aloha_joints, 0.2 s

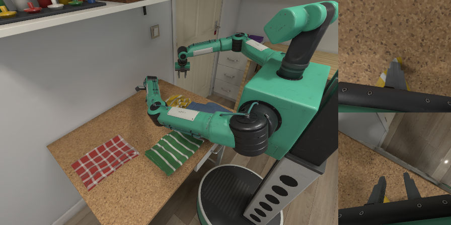R joints 94 35 -103 76 83 -80 94, 731 -280 904, 13 -16 -98, -78 -62 0, 37. L joints 72 4 -77 46 58 -84 79, 780 56 795, 16 13 -98, 60 -80 -1, 0. Torso joints 596. Base. Camera 24 658 1555, 51 -55 -66, -76 -65 -4
[1.257, 0.067, -1.342, 0.799, 1.004, -1.458, 1.377, 0.00, 1.633, 0.615, -1.798, 1.330, 1.453, -1.403, 1.636, 0.34, 0.596, 0.000, 0.000, 0.000]

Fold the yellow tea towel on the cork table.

[1.261, 0.079, -1.328, 0.728, 1.004, -1.429, 1.302, 0.00, 1.633, 0.613, -1.798, 1.327, 1.453, -1.403, 1.635, 0.34, 0.596, 0.000, 0.000, 0.000]
